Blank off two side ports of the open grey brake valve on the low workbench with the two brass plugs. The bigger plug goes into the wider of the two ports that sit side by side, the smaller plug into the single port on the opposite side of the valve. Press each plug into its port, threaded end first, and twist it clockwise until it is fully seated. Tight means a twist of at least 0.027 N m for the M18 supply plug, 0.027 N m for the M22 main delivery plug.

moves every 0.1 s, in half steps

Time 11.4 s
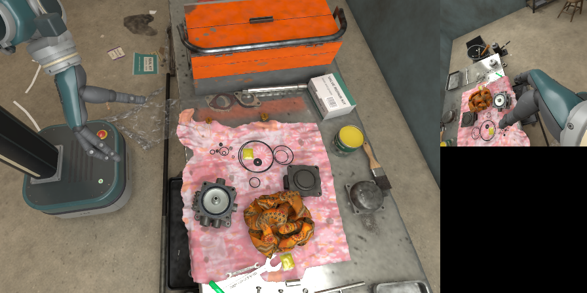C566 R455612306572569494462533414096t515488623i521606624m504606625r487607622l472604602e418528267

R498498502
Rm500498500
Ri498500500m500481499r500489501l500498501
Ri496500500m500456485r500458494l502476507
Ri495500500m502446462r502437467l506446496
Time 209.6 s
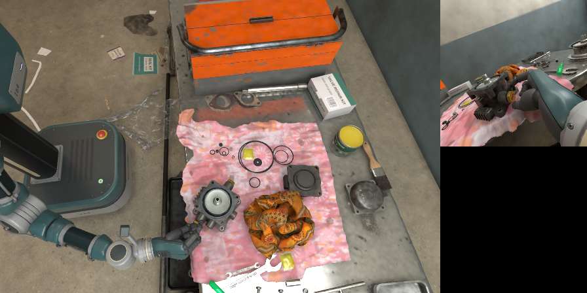C566 R483707278563533571578466447004t498535624i532562625m507545574r491541566l479540560e357700283

Rt505502500i495496499l500500501
Rt506501500i494497499m500500501
Rt508500500i494498499
Rt509500499i493498498
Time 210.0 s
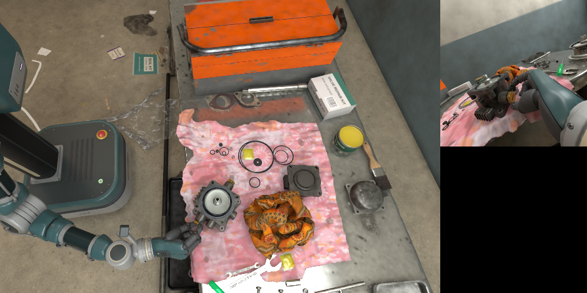C566 R483706278563533571578466447008t502532625i527564626m507545576r491541567l479540561e357700283

Rt510501499i492497498r500500501
Rt509502499i492497499
Rt509503499i493497499
Rt508504499
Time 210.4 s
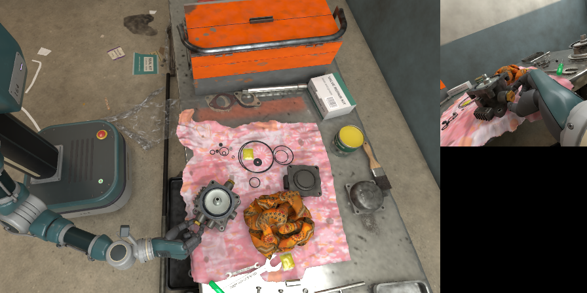C566 R483707278563533571578466447012t512528624i517566625m507545576r491541568l479540561e357700283

Rt504497500i498502500
Rt502495500i499505500
Rt500494500i499506500
Rt495496500i504504500
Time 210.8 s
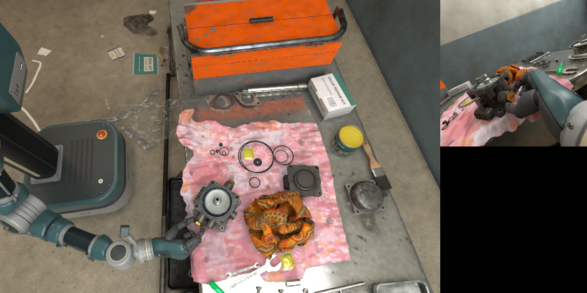C566 R483707278563533571578466447019t516523624i515570625m507545576r491541568l479540561e357700283

Rt487501500i511500500
Rt482507500i516494500
Rt485509499i515492500
Rt494509500i507492500
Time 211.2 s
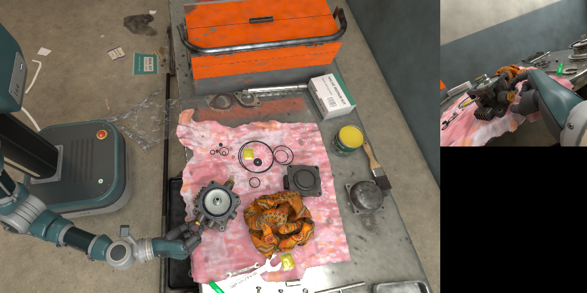C566 R483706278563533571578466447013t499528625i532566625m507545576r491541568l479540561e357700283

Rt500508499i499492499
Rt504508499i495493499
Rt505504500i495495499
hold
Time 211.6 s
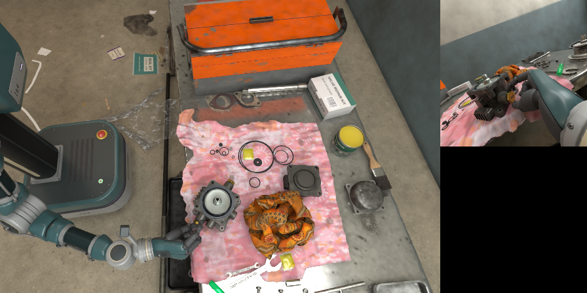C566 R483707278563533571578466447003t499535624i531561626m507545576r491541568l479540561e357700283

Rt505500500i495496499
Rt507500500i494497499
Rt508500499i492498498
Rt510500499i492498498
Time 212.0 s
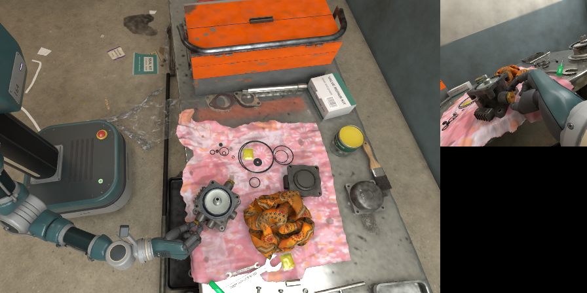C566 R483706278563533570578466447008t504531625i526564626m507545576r491541568l479540561e357700283

Rt510501499i492498499
Rt510502499i493497499
Rt508503499i495496499
Rt504498500i496501500
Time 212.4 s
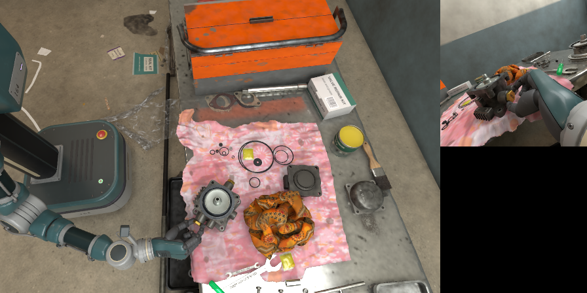C566 R483707278563533571578466447012t513528624i517566625m507545576r491541568l479540561e357700283

Rt502496500i498504500
Rt501494500i499506500
Rt498495500i502505500
Rt490499500i509502500
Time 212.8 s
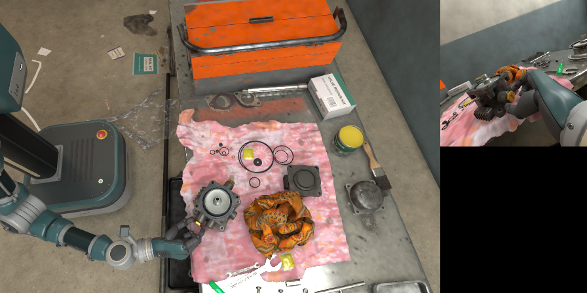C566 R483707278563533571578466447021t515523624i515572625m507545576r491541568l479540561e357700283

Rt483504500i515496500
Rt483509500i516492500
Rt490509500i509491500
Rt498509499i502492499
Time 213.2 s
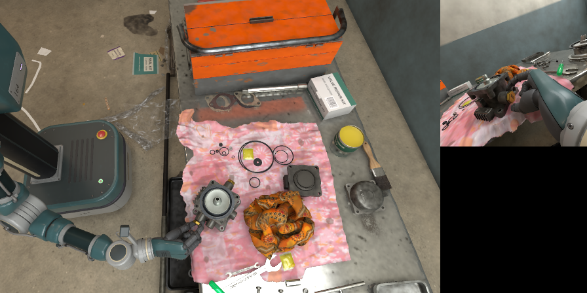C566 R483706278563533571578466447010t498529625i533565626m507545576r491541568l479540561e357700283

Rt502508499i496493499
Rt504507499i495493499
Rt505502500i496495499
hold
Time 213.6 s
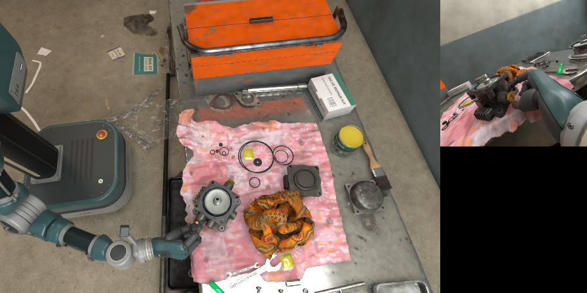C566 R483706278563533571578466447003t499535624i531561626m507545576r491541568l479540561e357700283

Ri496496499
Rt505501500
Ri495497499
Rt505501500
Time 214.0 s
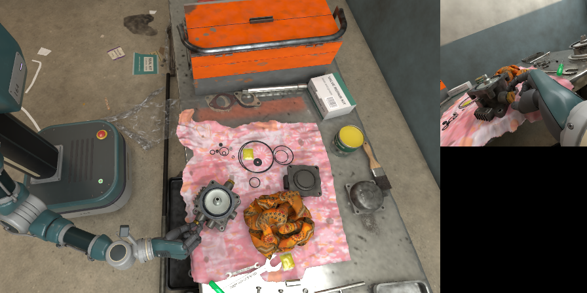C566 R483706278563533571578466447006t501533624i529563626m507545576r491541568l479540561e357700283

Rt505502500i495497499
Ri496496498
Rt504502499
Rt499497500i501501500
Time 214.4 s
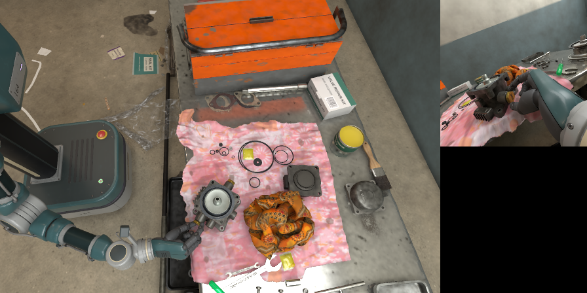C566 R483707278563533571578466447008t504531624i525565626m507545576r491541568l479540561e357700283

Rt497495500i503504500
hold
Rt496498500i504501500
Rt495502500i505498500
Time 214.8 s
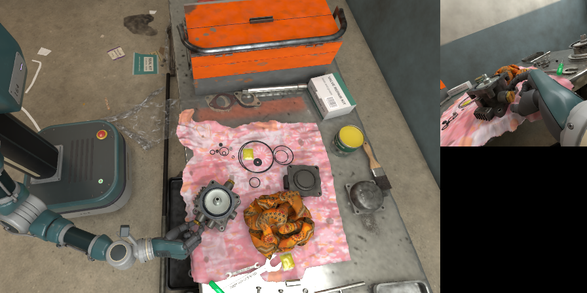C566 R483707278563533571578466447014t501527624i528568626m507545576r491541568l479540561e357700283

Rt494504500i505496500
Rt495505500i503495500
Rt498505499i500495499
Rt501506499i496494499
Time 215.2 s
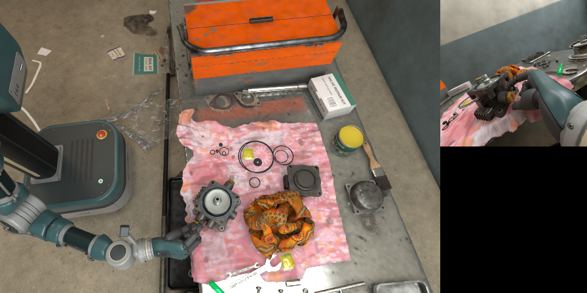C566 R483706278563533571578466447008t498531625i534563626m507545576r491541568l479540561e357700283

Rt504506499i495493499
Rt505503500i495495499
hold
hold
Rt504502500
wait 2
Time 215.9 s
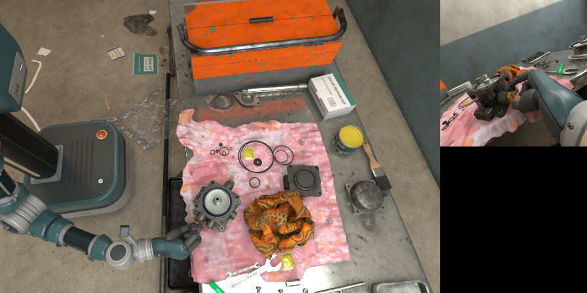C566 R483706278563533571578466447005t500534624i530562626m507545576r491541568l479540561e357700283

hold
Ri497496499
hold
Rt502504500i497495499
Rt500501500i500498499
Rt497497500i503501500
Rt496496500i503502500
Rt500494500i498505500
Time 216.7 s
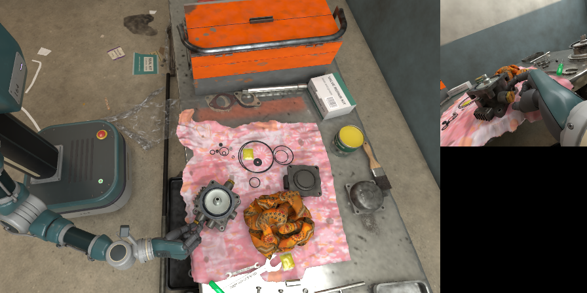C566 R483707278563533571578466447007t498532624i533564626m507545576r491541568l479540561e357700283

Rt507491500i492507500
Rt513490500i487507500
Rt514493500i487505500
Rt499501500i501500500
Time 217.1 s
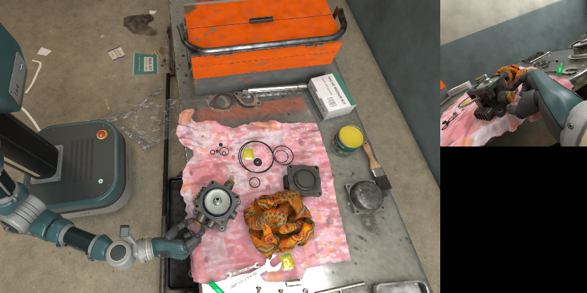C566 R483707278563533571578466447021t512522625i518571626m507545576r491541568l479540561e357700283

Rt503499500i497501500m500499499r500500499l500499499
Rt504499500r499500498
Ri495502500
Ri498502500
Rt501507500i498496500
